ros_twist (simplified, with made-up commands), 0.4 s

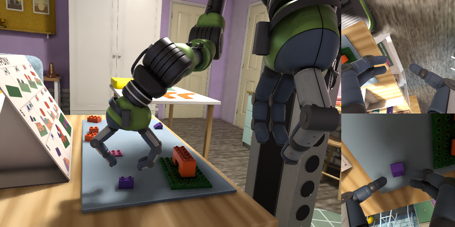R 528 186 53, 0 -1 -100, -95 31 0, 43, tips 0 -30 129, 12 29 130, -12 29 130. L 416 471 191, 1 1 -100, 43 90 1, 43, tips 0 31 129, 12 -30 131, -12 -30 130. Base. Camera 617 661 278, -35 -91 -21, -94 34 7

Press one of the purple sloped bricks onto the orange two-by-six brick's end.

right_twist: {linear: {x: 0.000, y: 0.000, z: -0.054}, angular: {x: 0.02, y: -0.01, z: -0.02}}
right_gripper: {position: 0.043}
right_thumb: {thumb_x: 0.000, thumb_y: 0.000, thumb_z: 0.000}
right_index: {index_x: 0.000, index_y: 0.000, index_z: 0.000}
right_middle: {middle_x: 0.000, middle_y: 0.000, middle_z: 0.000}
left_twist: {linear: {x: 0.000, y: 0.000, z: 0.000}, angular: {x: 0.00, y: 0.00, z: 0.00}}
left_gripper: {position: 0.043}
left_thumb: {thumb_x: 0.000, thumb_y: 0.000, thumb_z: 0.000}
left_index: {index_x: 0.000, index_y: 0.000, index_z: 0.000}
left_middle: {middle_x: 0.000, middle_y: 0.000, middle_z: 0.000}
cmd_vel: {linear: {x: 0.000, y: 0.000}, angular: {z: 0.000}}
